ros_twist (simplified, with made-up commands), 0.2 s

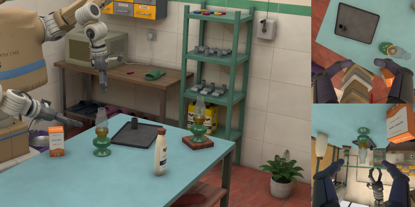R 474 -2 912, 5 88 -47, -100 6 0, 94, tips 0 -56 146, 0 55 147. L 398 243 945, 10 9 -99, 68 -73 0, 47, tips 0 32 130, 0 -32 130. Base. Camera 1715 -988 1542, -61 71 -34, 75 66 3

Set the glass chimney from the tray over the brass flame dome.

finished: true
